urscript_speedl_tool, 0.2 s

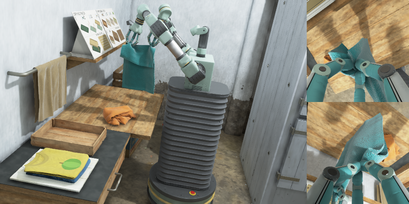R 31 320 1998, -24 97 4, -13 0 -99, 0, tips 0 -1 146, 5 6 148, -10 5 142. L -125 335 2020, -31 95 5, 14 0 99, 7, tips 0 3 146, 8 -12 145, -15 -4 144. Base. Camera 1593, 4 35 94, 99 -11 0

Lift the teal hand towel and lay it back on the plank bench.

speedl(in_tool([-0.019, 0.002, -0.064, 0.00, 0.00, 0.00]), a=5) # right
rq_move(200) # right
set_thumb([0.000, 0.000, 0.000]) # right
set_index([0.000, 0.000, 0.000]) # right
set_middle([0.000, 0.000, 0.000]) # right
speedl(in_tool([0.014, -0.004, -0.039, 0.00, 0.09, 0.00]), a=5) # left
rq_move(215) # left
set_thumb([0.000, 0.000, 0.000]) # left
set_index([0.000, 0.000, 0.000]) # left
set_middle([0.000, 0.000, 0.000]) # left
set_base([0.000, 0.000, 0.00])
